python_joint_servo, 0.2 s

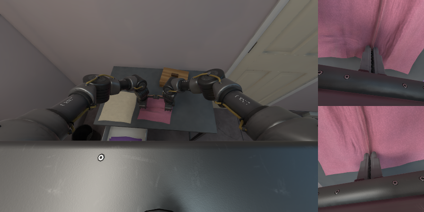R joints 64 -2 -121 53 -51 -5 66, 499 -67 813, 0 0 -100, 99 -10 0, 3. L joints 60 4 -106 50 -56 -12 41, 518 111 814, 1 0 -100, -99 10 -1, 3. Torso joints 944. Base. Head 0 63. Camera 112 0 1620, 46 0 -89, 0 -100 0
right.servo_j([1.109, -0.038, -2.115, 0.919, -0.887, -0.080, 1.160])
right.gripper.move(0.003)
left.servo_j([1.039, 0.076, -1.856, 0.870, -0.984, -0.214, 0.708])
left.gripper.move(0.003)
torso.move(0.944)
base.move(0.000, 0.000, 0.000)
head.move(0.001, 1.099)

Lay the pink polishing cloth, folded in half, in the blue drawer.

right.servo_j([1.109, -0.037, -2.116, 0.918, -0.887, -0.079, 1.159])
right.gripper.move(0.006)
left.servo_j([1.039, 0.076, -1.856, 0.866, -0.986, -0.208, 0.705])
left.gripper.move(0.005)
